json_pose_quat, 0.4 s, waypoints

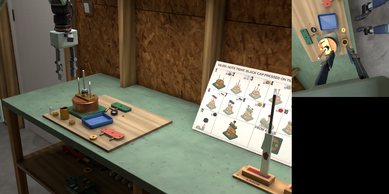R 472 102 212, 0 1 -100, -100 0 0, 48. Base. Camera -305 -1131 650, 66 66 -36, 70 -71 0
{"arm": {"position": [0.472, 0.102, 0.212], "rotation": [0.002, -0.707, 0.708, 0.003], "gripper": 0.048}, "base": [0.000, 0.000, 0.000]}

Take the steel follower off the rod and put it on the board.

{"arm": {"position": [0.543, 0.102, 0.248], "rotation": [0.001, -0.706, 0.708, 0.005]}}
